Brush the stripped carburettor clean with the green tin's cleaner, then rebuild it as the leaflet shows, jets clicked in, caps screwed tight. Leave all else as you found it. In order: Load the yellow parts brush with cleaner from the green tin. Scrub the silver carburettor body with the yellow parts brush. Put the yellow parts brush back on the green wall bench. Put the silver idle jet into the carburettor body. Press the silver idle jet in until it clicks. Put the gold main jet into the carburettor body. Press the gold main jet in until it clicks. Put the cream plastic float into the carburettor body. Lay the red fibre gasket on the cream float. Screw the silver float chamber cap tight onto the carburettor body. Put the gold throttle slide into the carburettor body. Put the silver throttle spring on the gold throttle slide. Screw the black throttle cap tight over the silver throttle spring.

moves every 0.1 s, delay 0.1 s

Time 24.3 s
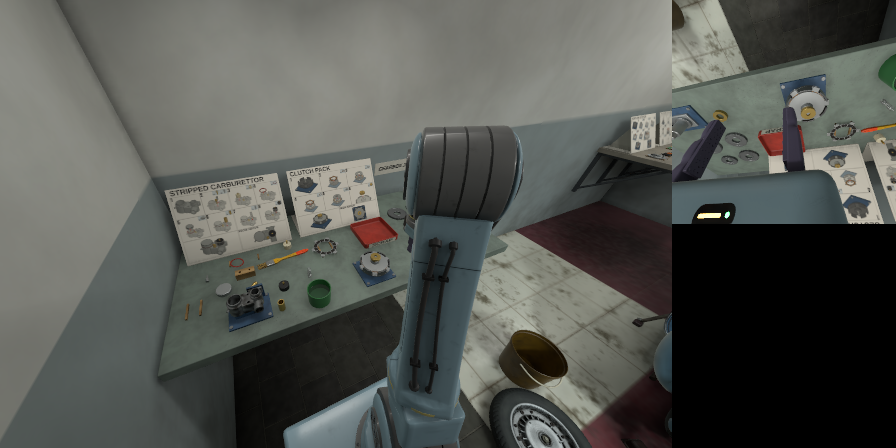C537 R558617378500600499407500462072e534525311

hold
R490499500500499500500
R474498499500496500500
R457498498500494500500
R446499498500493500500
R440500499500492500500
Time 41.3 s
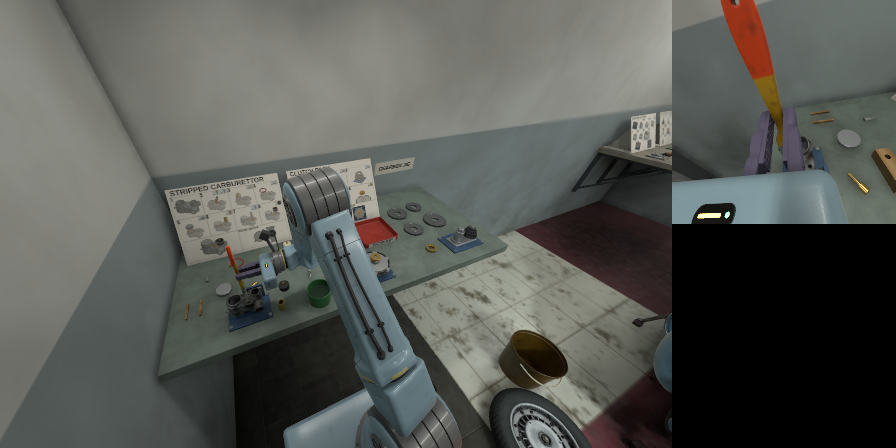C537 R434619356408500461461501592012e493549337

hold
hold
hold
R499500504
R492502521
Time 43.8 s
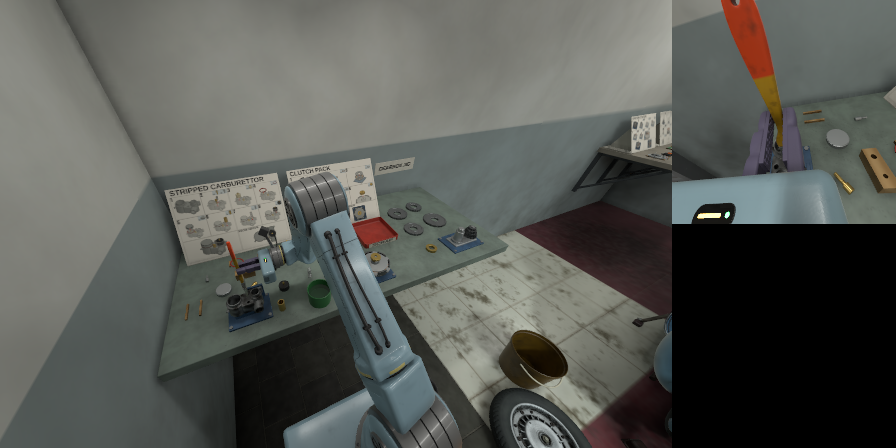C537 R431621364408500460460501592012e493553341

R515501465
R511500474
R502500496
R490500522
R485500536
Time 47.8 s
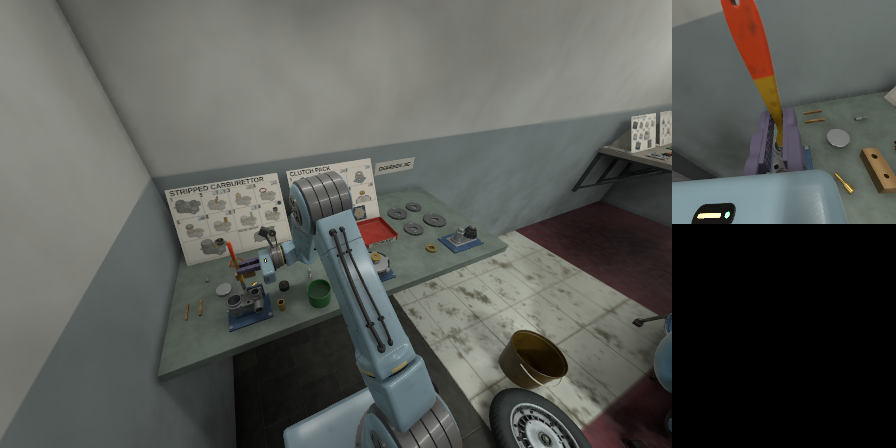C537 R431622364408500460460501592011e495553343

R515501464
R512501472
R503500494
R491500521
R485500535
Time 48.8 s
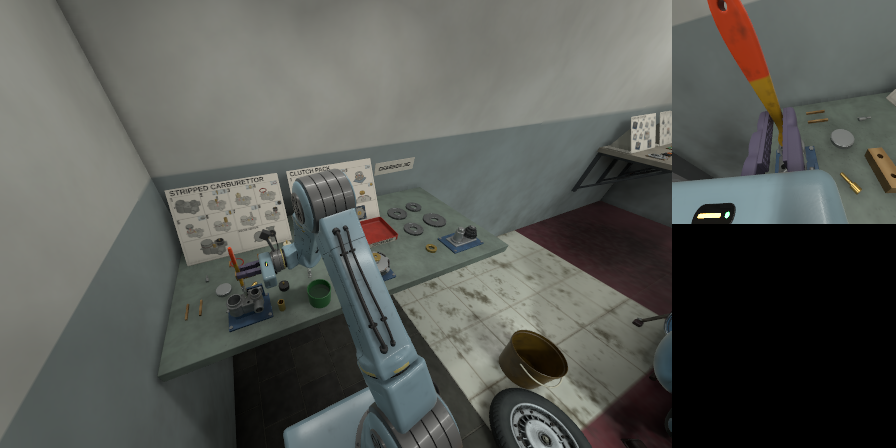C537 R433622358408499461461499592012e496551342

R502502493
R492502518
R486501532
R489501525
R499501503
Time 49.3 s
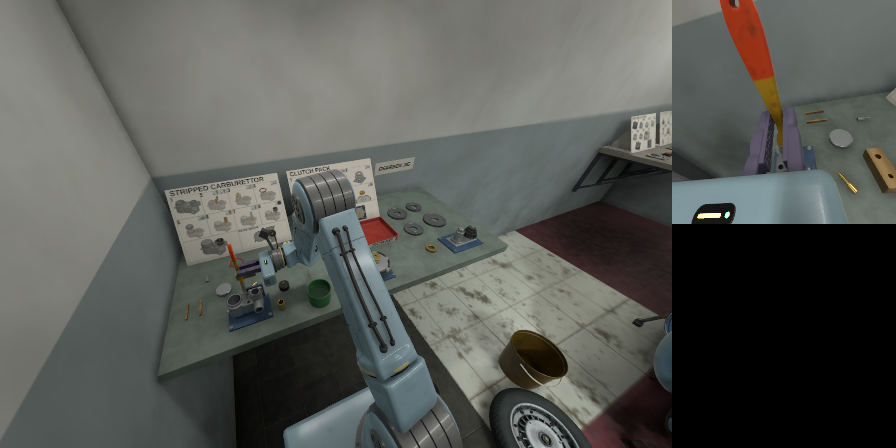C537 R431621364408500461461500592011e496552342

R510500478
R516500464
R512500473
hold
hold
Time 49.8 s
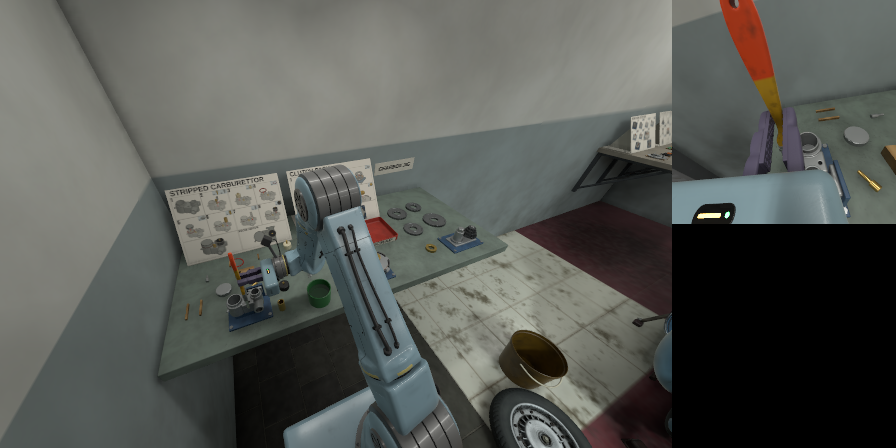C537 R435621354408500461461501592011e498548339

R500500499
hold
hold
R500488500
R500477501501498499500
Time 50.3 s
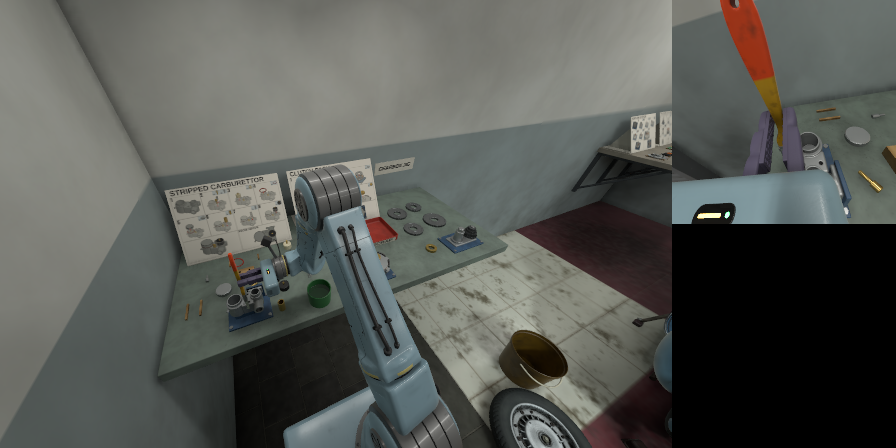C537 R435620354408500461461501592011e499547338

R503475505504487495500
R505481511506476490500
R508492516509471488500
R508501516511470488500
R508505517511471490500
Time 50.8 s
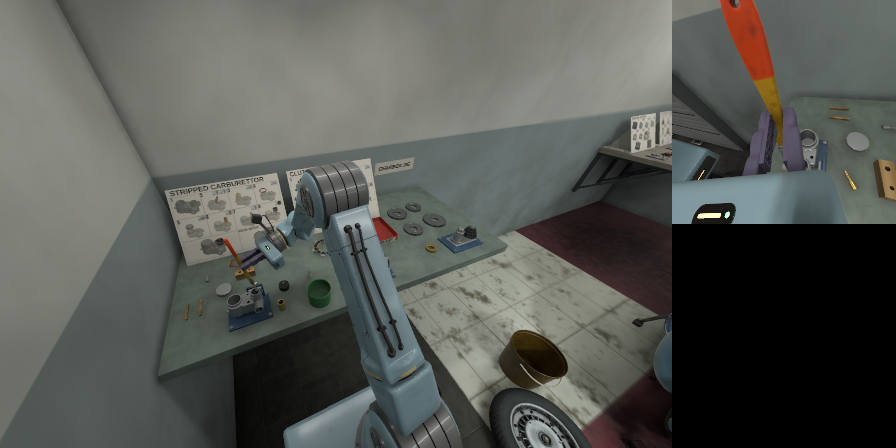C537 R438612360434521428426499567011e501548341

R508506516511472492500
R508508516512473493500
R507509516512473495500
R507509516512474497500
R507509516512476498500e489523513
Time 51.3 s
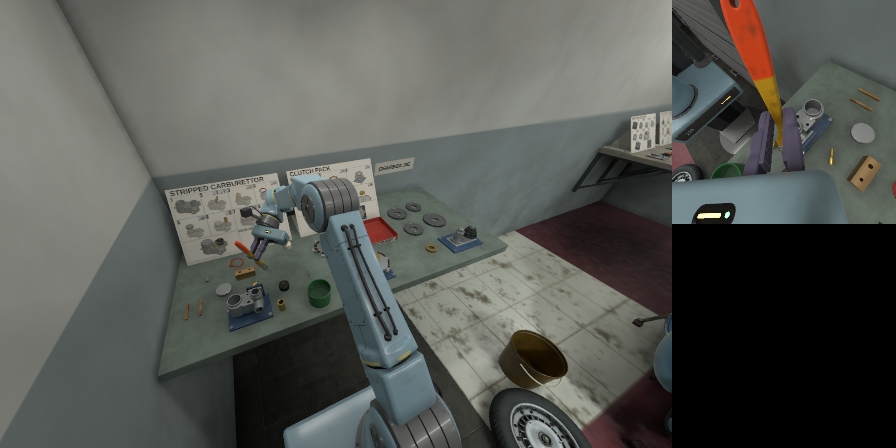C537 R442615368476543413403499526011e499559350

R506509515511477498500e486521509
R505510515511477499500e484520507
R507512517512475501500e481518502
R506512517513474502500e479515498
R506513519513471504500e479511495
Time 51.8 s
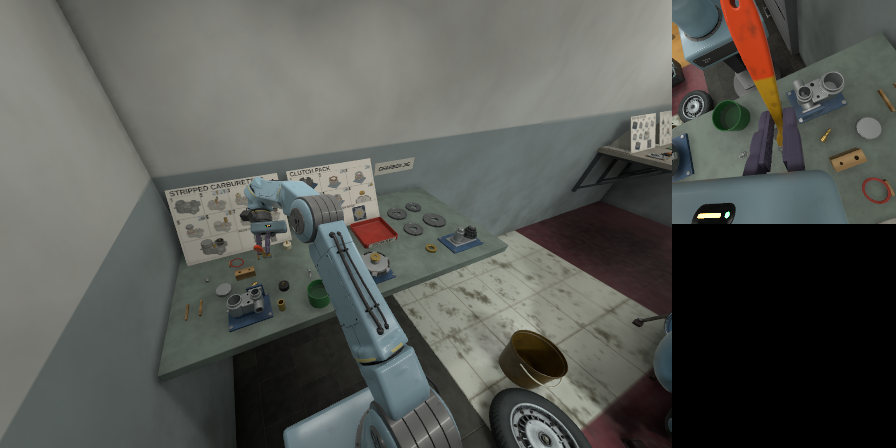C537 R446621378517564425403499477011e489572355

R508517526516464507500
R507519530517460509500
R506519530515460511500
R505520530513461513500
R504521529512462516500
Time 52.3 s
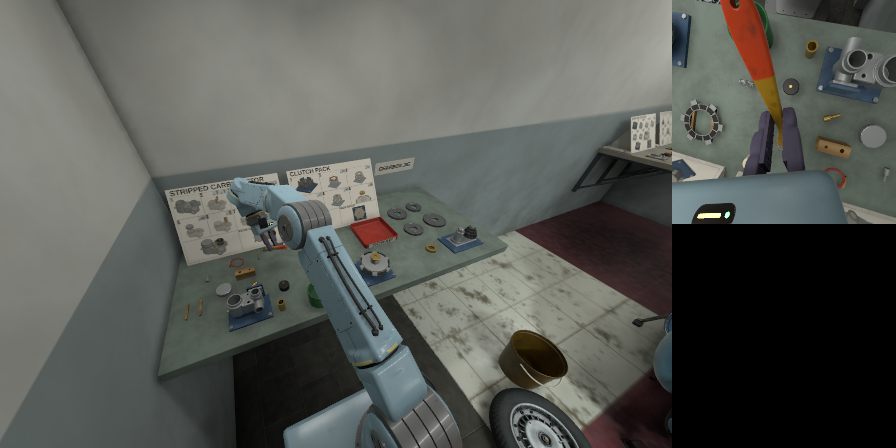C537 R450632394542585468441499419011e486572353

R502521529510462517500
R501524529507460519500e531490510
R501528530503458521500e538497516
R502532529500458522500e540507522
R500535526498458521500e538517525
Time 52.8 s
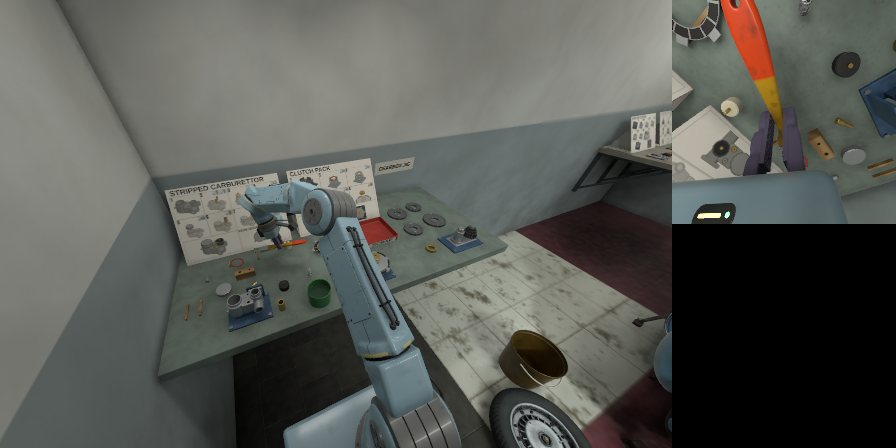C537 R451645410517598501512498401011e502569360

R500539520496465517500
R500540514496476512500
R499533506498488506500
R500525501499495503500
R500515499
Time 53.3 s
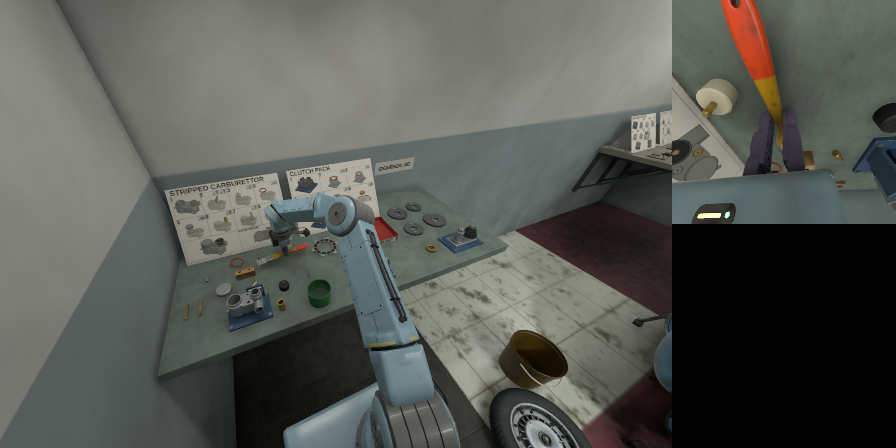C537 R451663417498600499549500413011e511581369

R500506499500500500500
hold
hold
hold
R500501500
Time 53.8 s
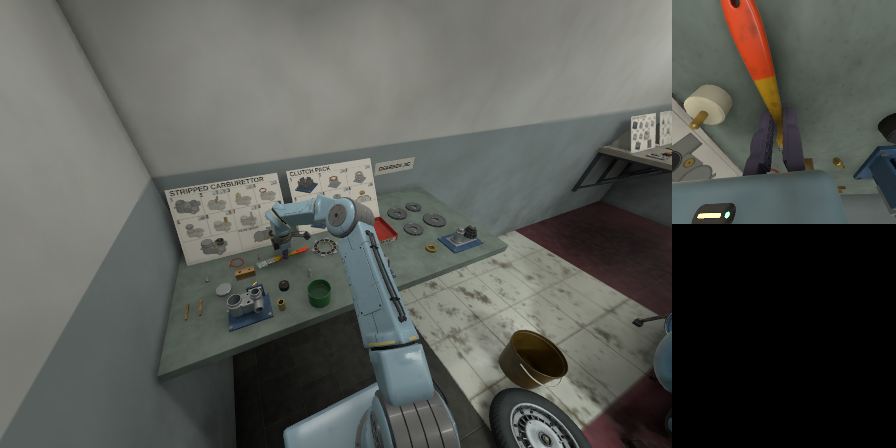C537 R451665416498600499549500413011e511582369

R499503501
R499503501
R500503500
R500503500
R500503500
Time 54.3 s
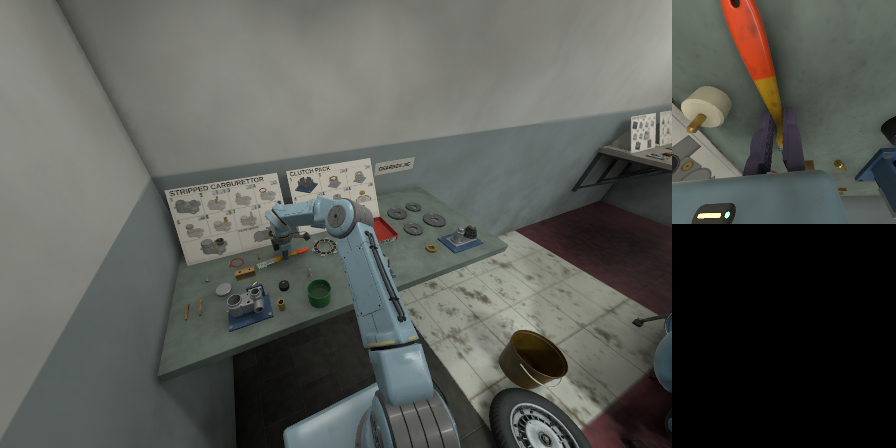C537 R451666417498600499549500413011e510583370

R500502500
hold
R500501500
hold
hold
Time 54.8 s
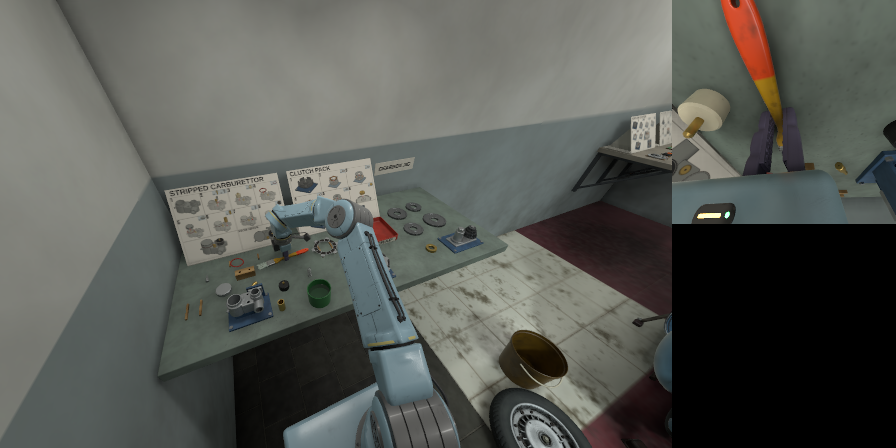C537 R451667417498600499549500413011e510583370

hold
R500500500500500500510
R500500500500500500509
hold
hold
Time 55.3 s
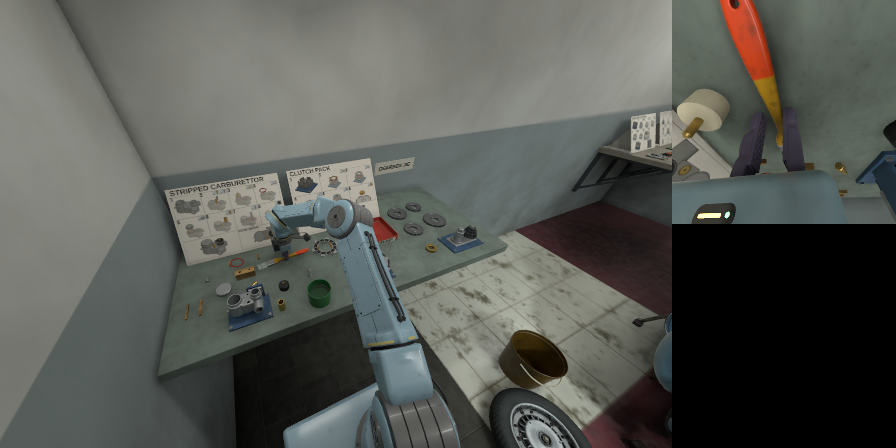C537 R451667417498600499549500413020e510583370

hold
hold
R498488498500498499500
R493477495502494498508
R478474488506482493500
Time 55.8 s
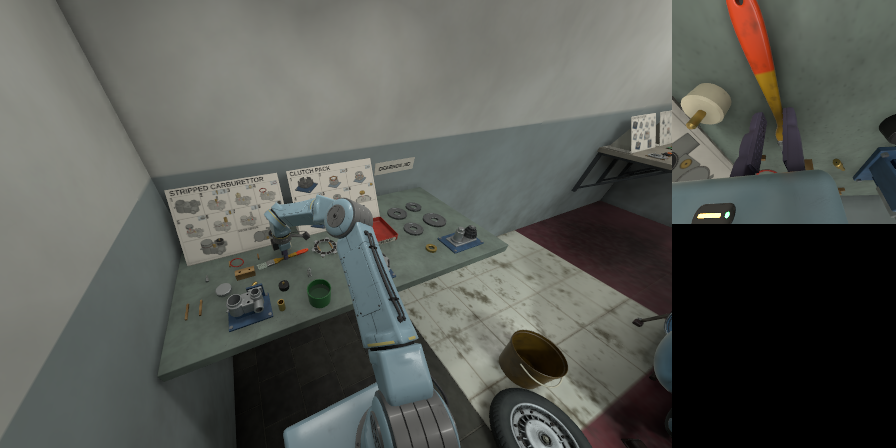C537 R450662416500600500552500415021e509580368

R462479482510470488500e462489482
R449483479514464487500
R447488479516461488500
R446492478518460490500
R444495478519461493500
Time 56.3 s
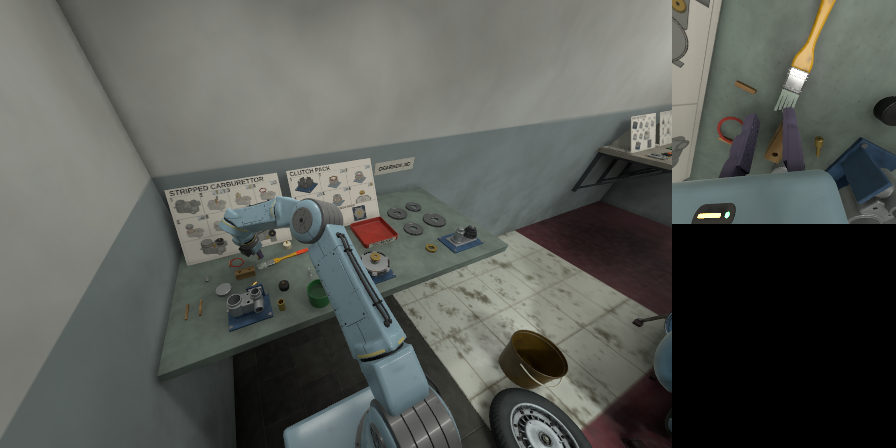C537 R424654405511594531594501466028e487574356

R442497478521460497500e473494479
R442500478521460500500e479497484
R442505477520461503500e481501486
R445510478518464505500e483506490
R460515483513474505500e487510496
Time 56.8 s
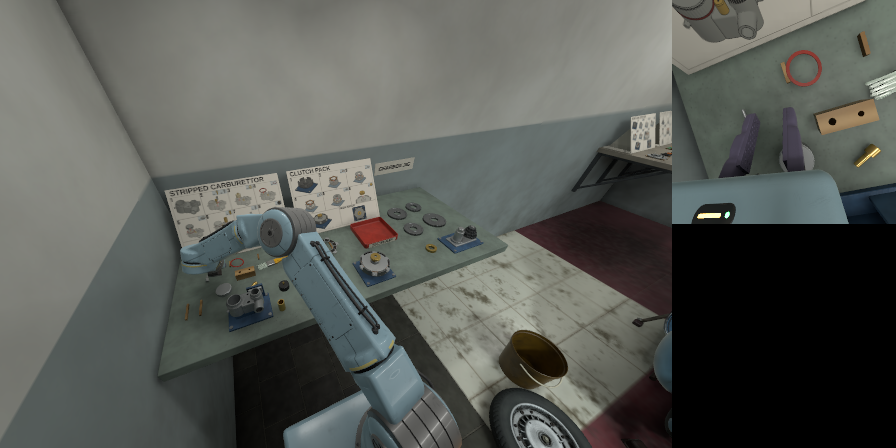C537 R396655394479578559594500533028e476573347

R477516490507484504500
R489512495503492502500
hold
hold
hold
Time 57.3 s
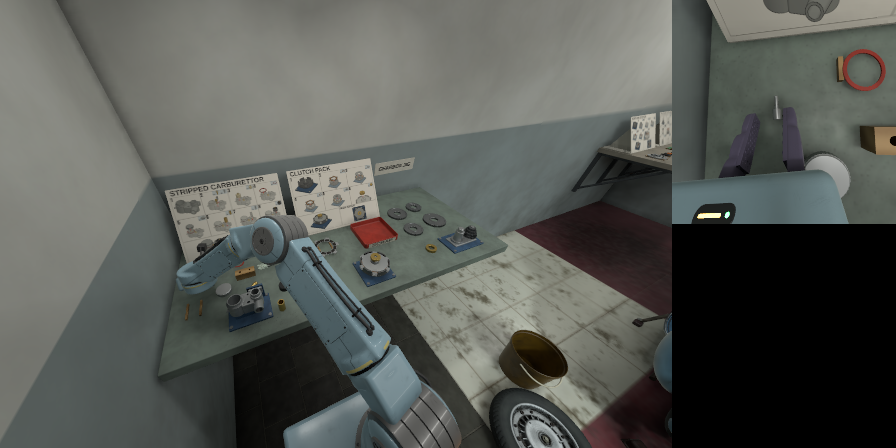C537 R387660390463571560586500552028e472577346

hold
hold
R500501500500501500491
R499504500500502500500
R498505499500503500500
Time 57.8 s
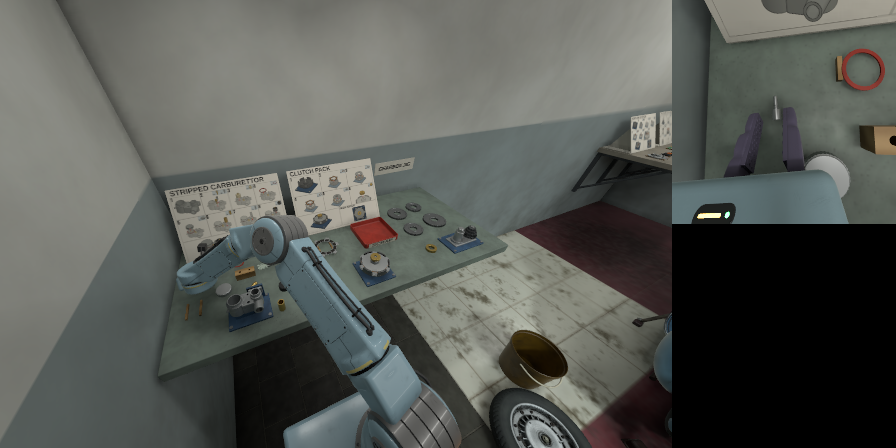C537 R386660390464571561586500551020e472578346

R498505499500504500500
R499505500500504501500
R499506500500503500500
R499505499
R498505498
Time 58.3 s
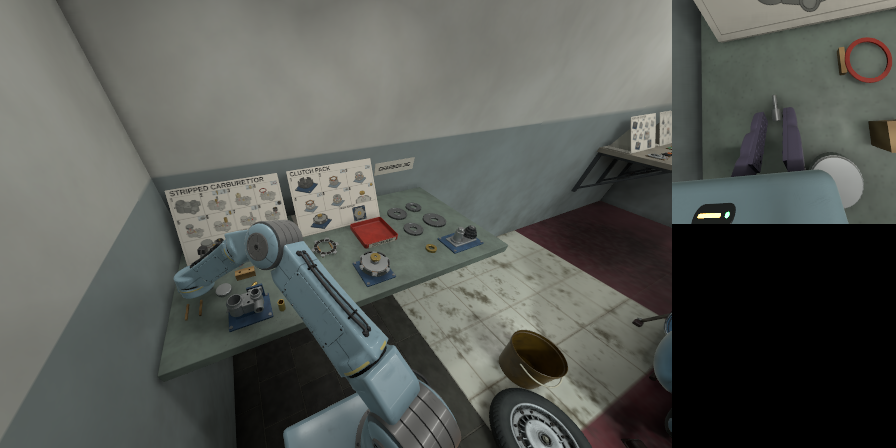C537 R386664389468571563589500546019e468580345

R499505500
R500505501
R500504500
R500503500
R500503500
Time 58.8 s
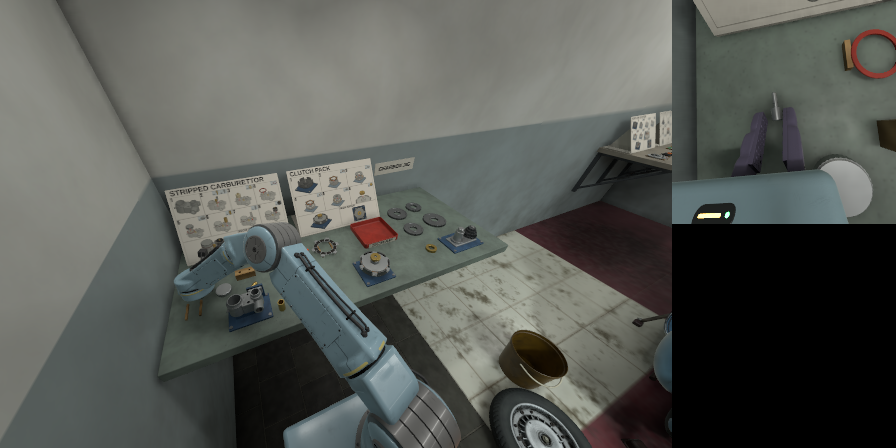C537 R385666389468571563589500546019e467582345

R500502500
R500502500
R500503500
R500500500
R500501500
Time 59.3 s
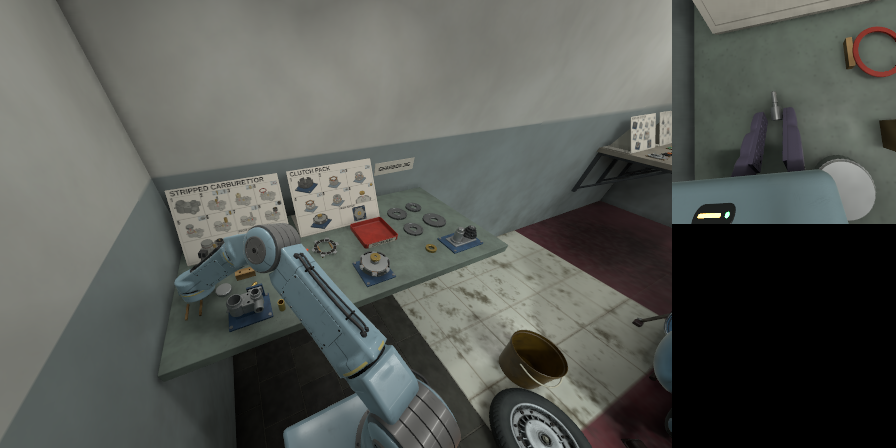C537 R385667389468571563589500546019e467582345

hold
hold
hold
hold
R500502500500500500481
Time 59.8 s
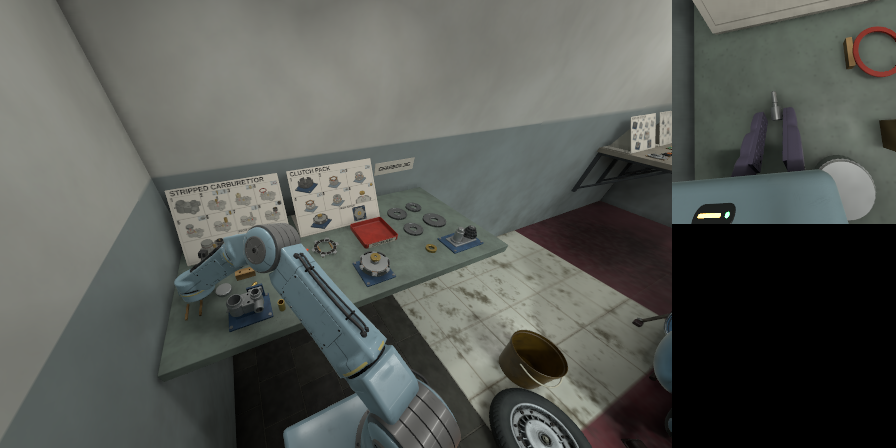C537 R385667389468571563589500546019e467582345

R499503500
hold
hold
hold
hold
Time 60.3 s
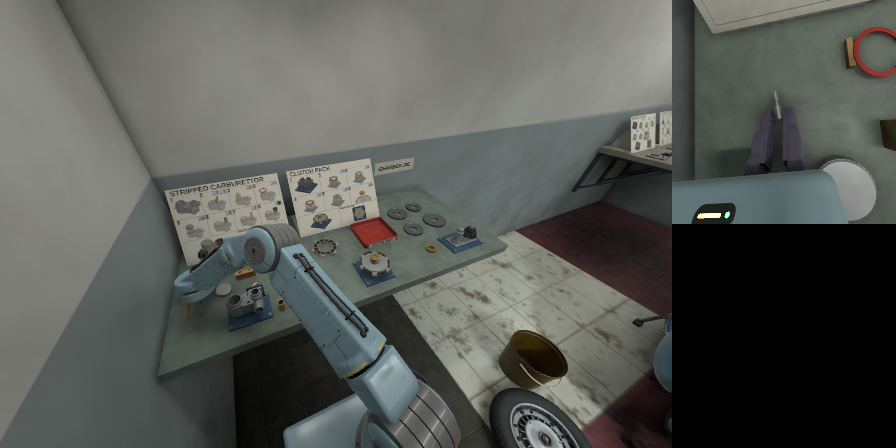C537 R385667389468570563589500546010e467582345

R509493501497507499500
R518484502494516499500
R526478500490529498500
R529480496486540498500e496494493
R527484491484545500500e494502496
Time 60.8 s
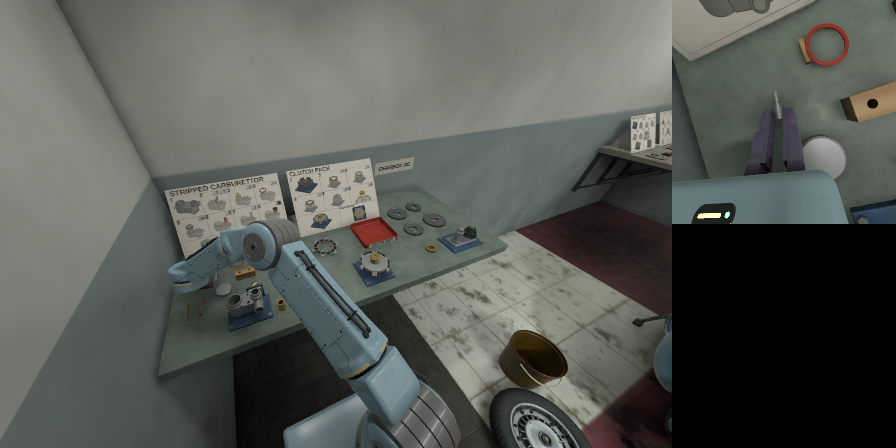C537 R395659389495580560600502507010e468578343

R525487489483547502500
R522489487483548505500
R520489487484548507500
R518490488487547510500
R516490488489546512500
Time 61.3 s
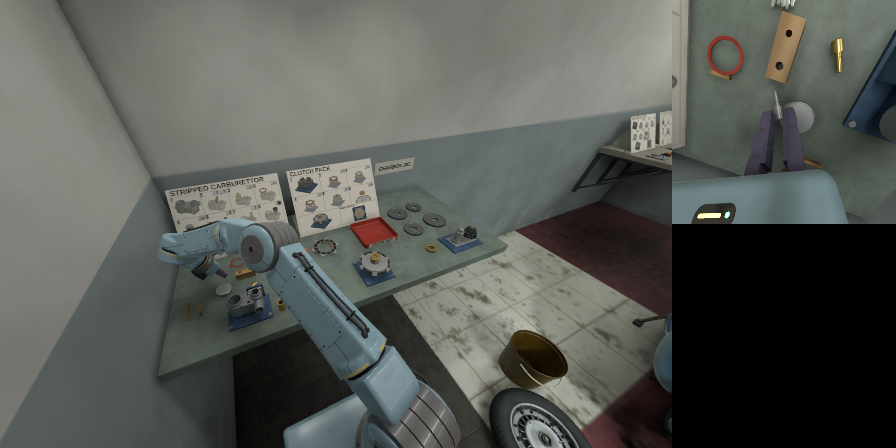C537 R406653384523593527574501433010e467579343

R515490488491547514500e525490517
R513491488493546515500e529483514
R511491489496545516500e526471501
R510491489499545516500e520461486
R510491490502546516500e513455472
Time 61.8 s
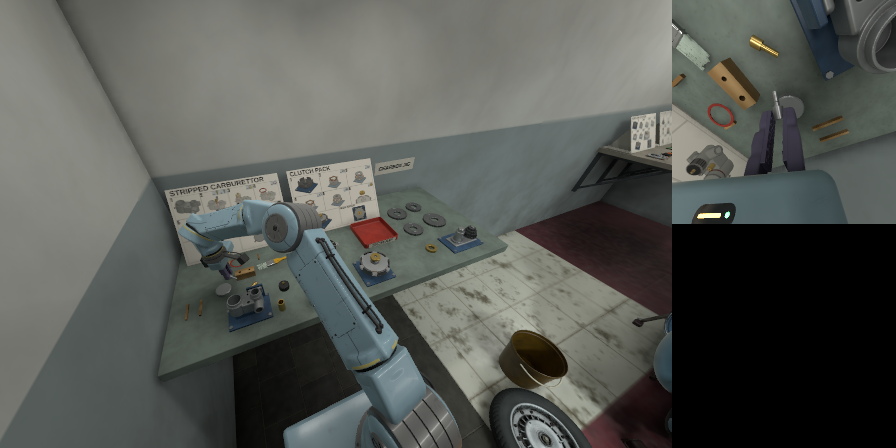C537 R413648377507600500496501400010e479571348

R510491492504545515500e504456460
R509491493507543513500e499462457
R509493495508540511500e498472462
R510494495509539510500e496477463
R509494495510537507500
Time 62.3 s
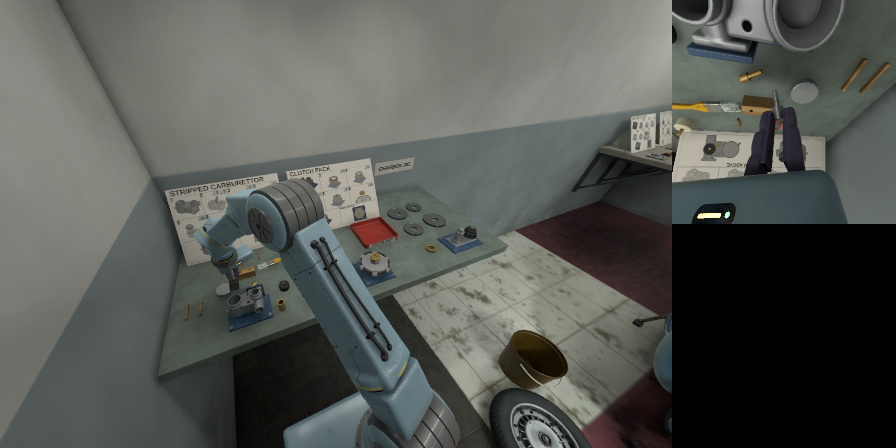C537 R419644374487598515424500435010e482550329

R509494495511536505500
R509496494512535504500
R510496494512534502500
R510496494512536501500
R511497493513538499500
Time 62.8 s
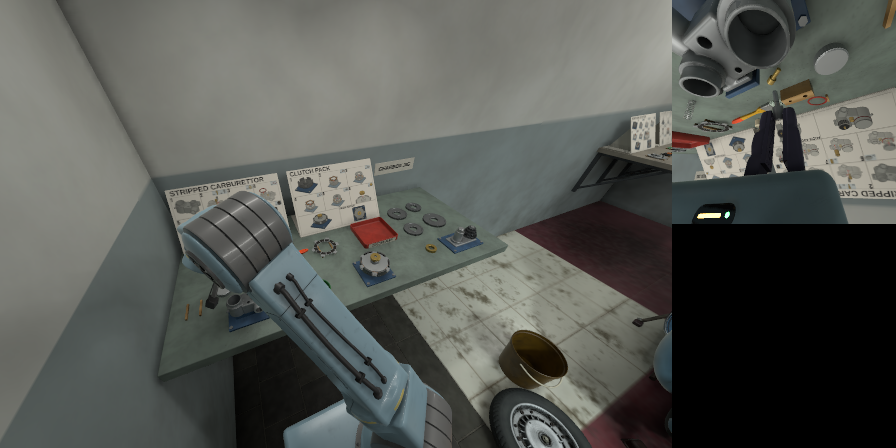C537 R424641371499591542400501497010e473544306

R513497492514542496500
R513499490514544493500
R513501489513544492500
R508505488510537492500
R504510489507529492500
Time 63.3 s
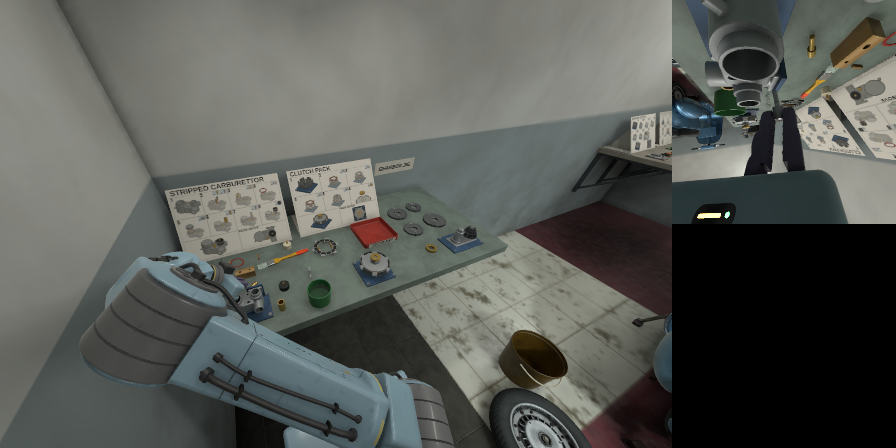C537 R431640366544576547427500568010e455557288

R501509493503517495500
R500504497501506498500
hold
R500501500
hold
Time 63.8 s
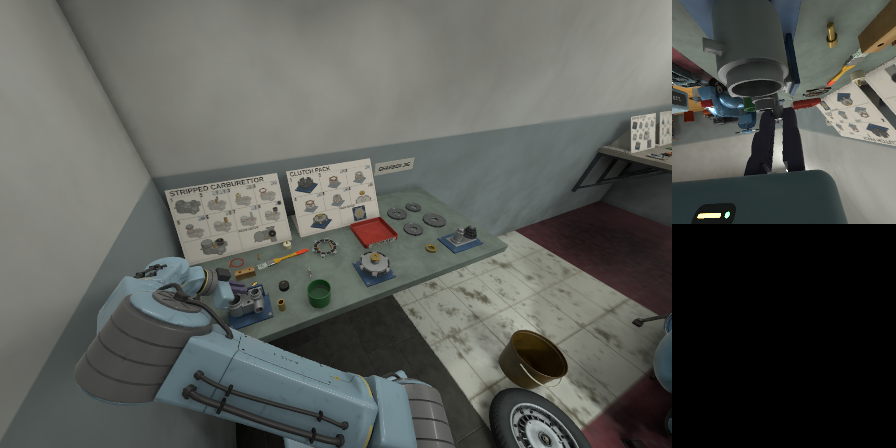C537 R432642363557571540443500582010e448566287

hold
hold
R501500501
R501500502
R501502501
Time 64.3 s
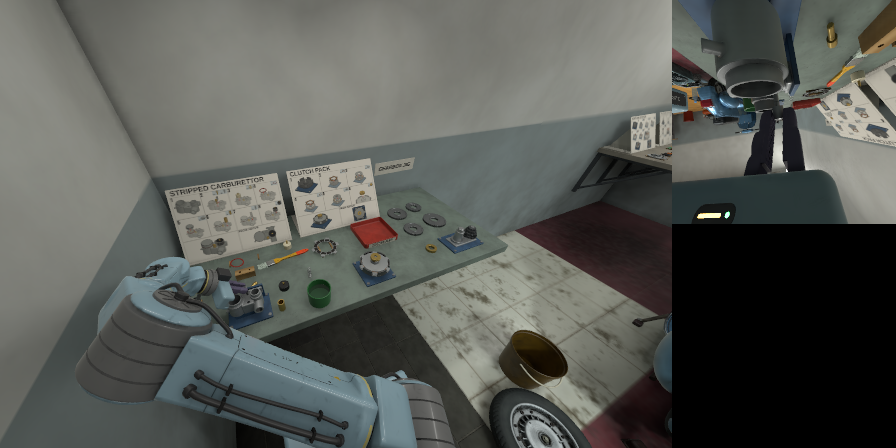C537 R432643364557571540443500582010e448567287

R500504500
R500504500
R500504500
R500505500
R500505500
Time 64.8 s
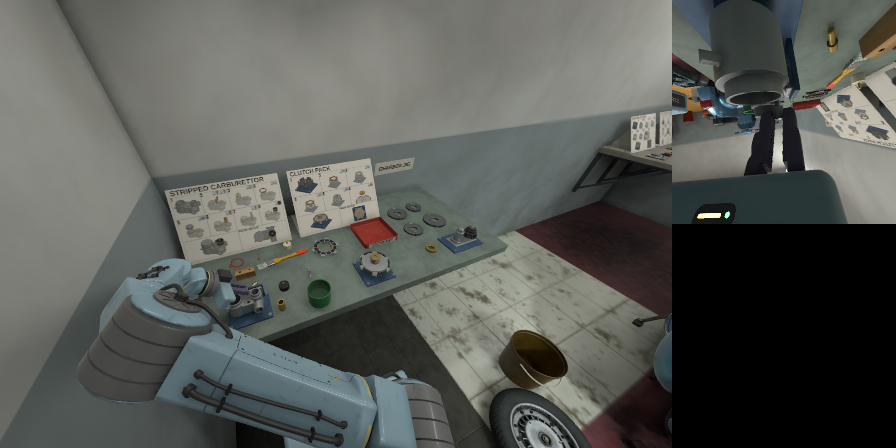C537 R432645364557571540442500582010e447568287

R500505500
R500505500
R500504500
R500503500
R500503500
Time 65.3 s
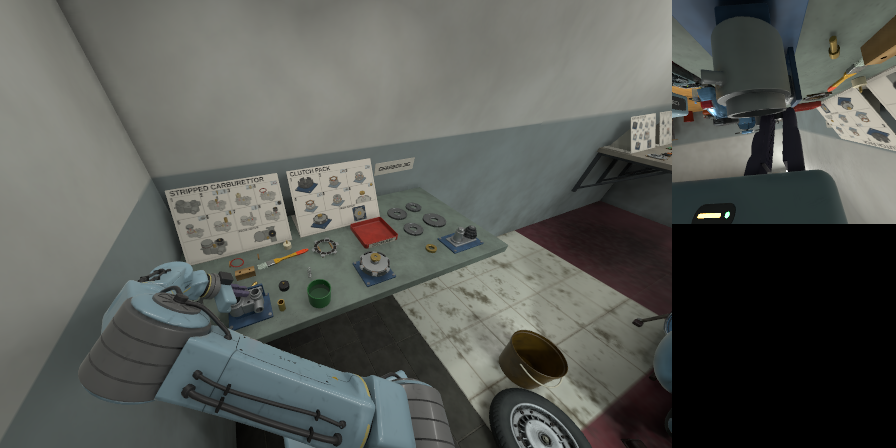C537 R432647364557571540443500582010e447569288

R500503500
R500504500
hold
R500500500
hold
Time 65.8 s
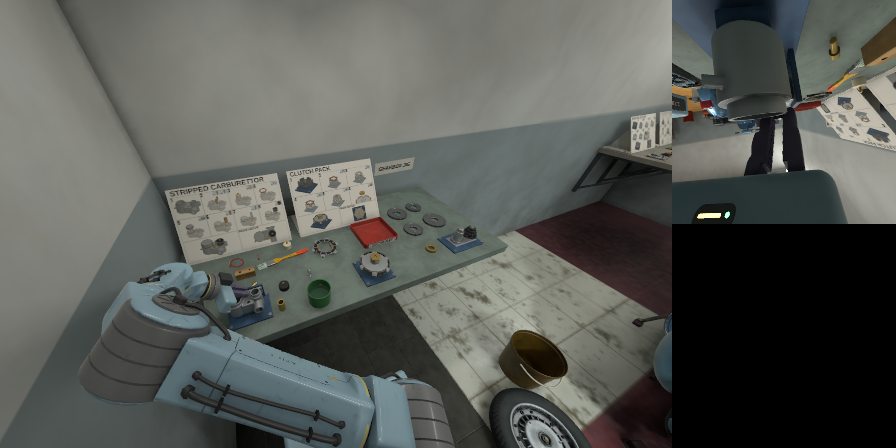C537 R432647364558571540443500582010e446569288

hold
hold
hold
hold
R500500500500500500510
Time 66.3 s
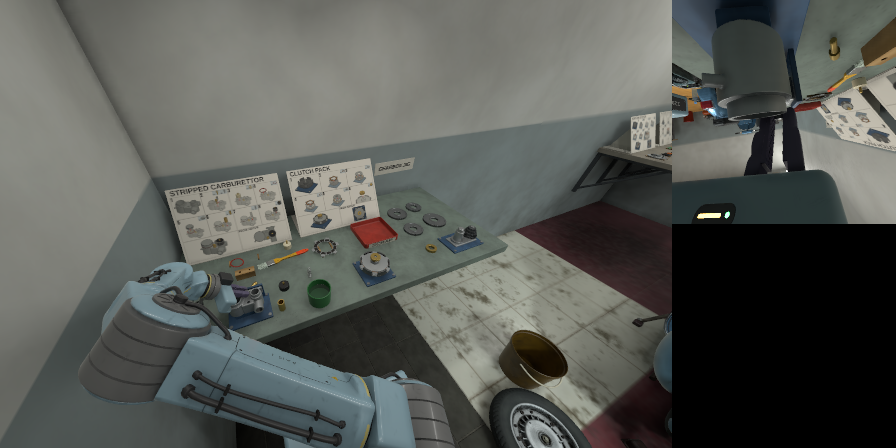C537 R432647364557571540443500582010e446569288

R500500500501500500505
hold
hold
hold
hold
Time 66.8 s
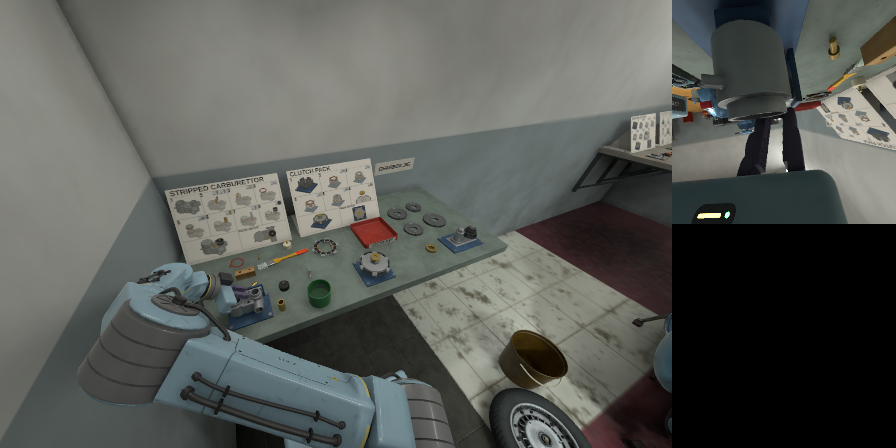C537 R432647364557571541443500582016e446569287

R500494501
R500488501
R500490501
R500497499
R505500496
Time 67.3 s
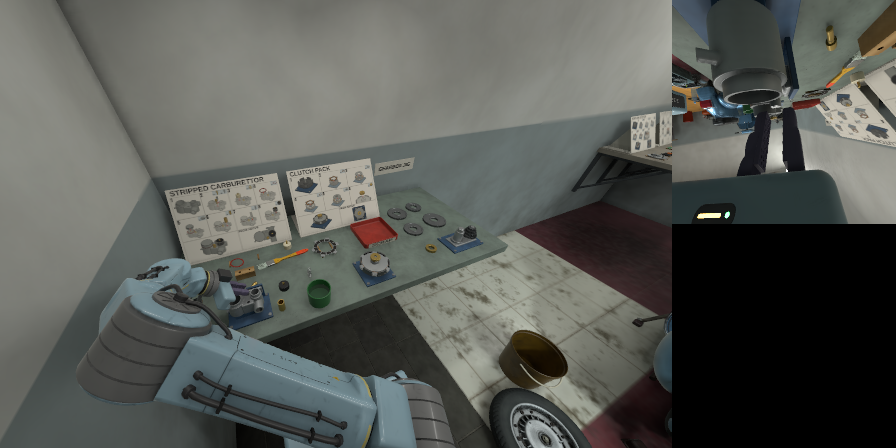C537 R432644364557571541442500582016e447568287

R509501493
R507500495
hold
hold
hold
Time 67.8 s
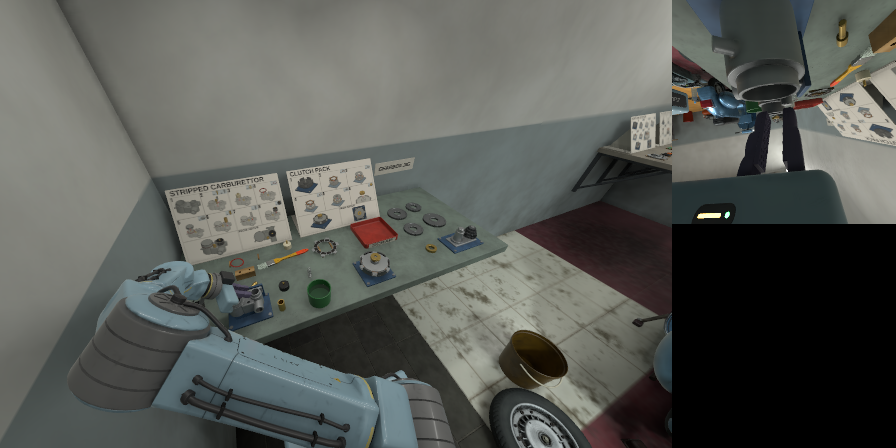C537 R435644362557571541442499582016e448566285

R500501500
hold
R500502500
R500503500
R500504500
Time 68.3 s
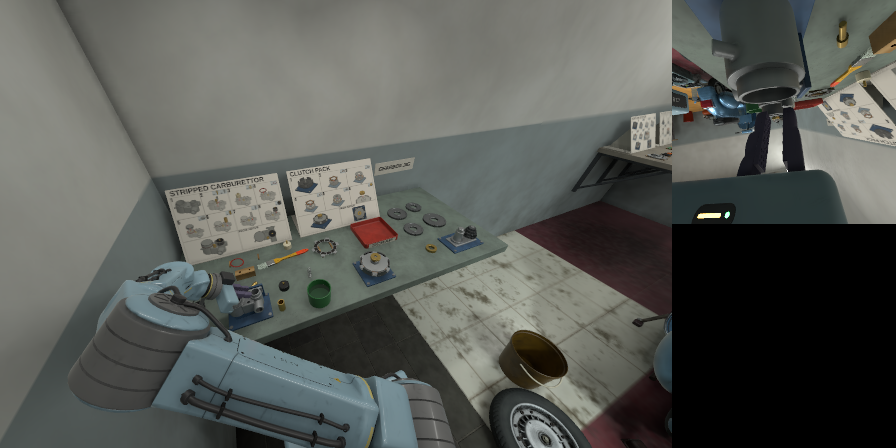C537 R435645362557571541443499582016e448566285

R500505500
R500506500
hold
R500507500499499500500
R500507500
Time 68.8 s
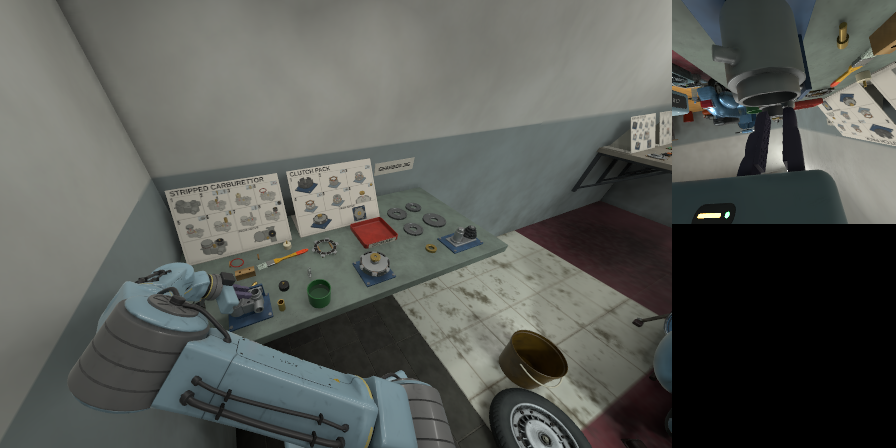C537 R435645362557571541442499582016e448566285

R500508500499500500500
R500509500
R500501500
hold
R500501500
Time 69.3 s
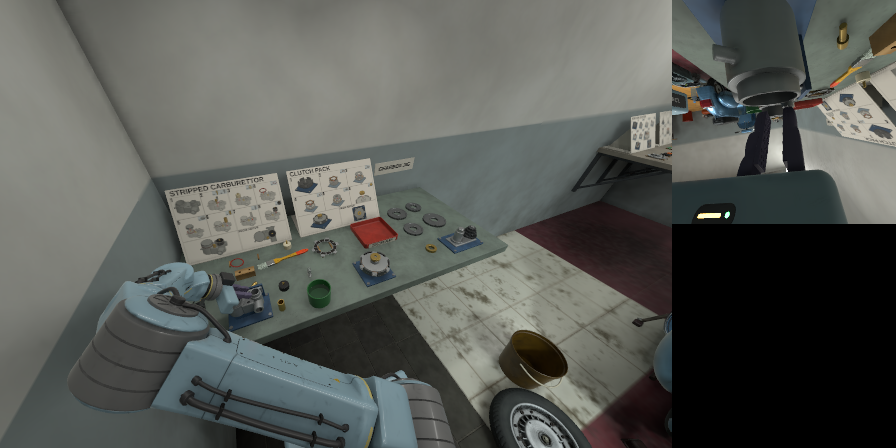C537 R435645362558571541442500582016e448566285

hold
R500501500500500500500
hold
R500494502498500502500
R499481504496499505500
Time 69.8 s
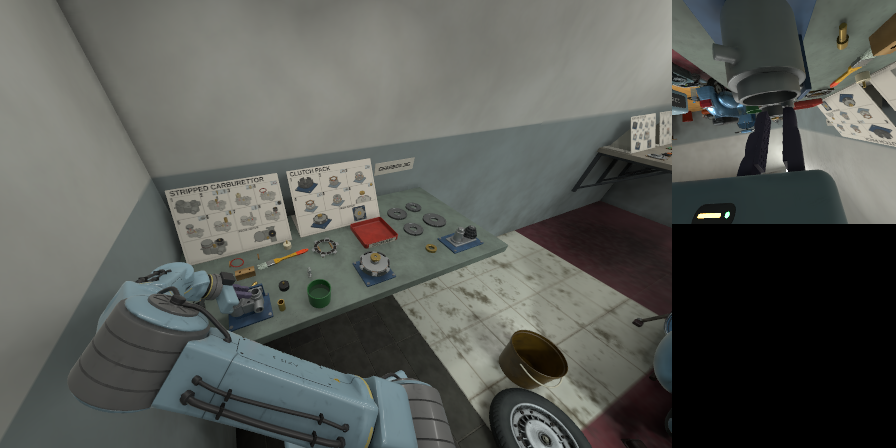C537 R435645362557571541442500582016e448566285

R498478510490497513515
R495489516482494522500
R494497522478493527500
R492502521476492529500e533481547
R492506520475492529500e524494545
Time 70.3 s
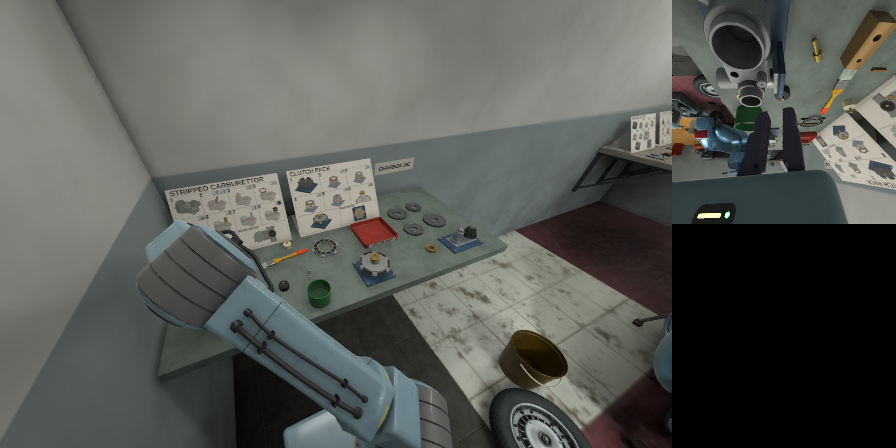C537 R432639371520597516434501575020e465551304

R492510520474492528500e516506547
R492514521473492527500e511517552
R492518521471492527500e507530557
R492526521470492527500e505544562
R493533521471492526500e512555568
